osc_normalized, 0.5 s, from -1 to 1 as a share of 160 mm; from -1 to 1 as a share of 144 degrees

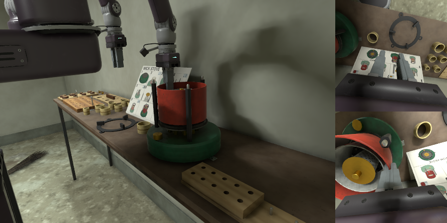R 445 15 216, -1 0 -100, 9 100 0, 3. L 362 266 299, 1 0 -100, -1 100 0, 30. Base. Camera -36 -625 352, 57 77 -28, 80 -60 -6

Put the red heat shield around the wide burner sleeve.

[0.003, 0.000, -0.073, 0.000, 0.000, 0.000, 1.00, 0.000, 0.000, 0.000, 0.000, 0.000, 0.000, 0.36, 0.000, 0.000, 0.000]
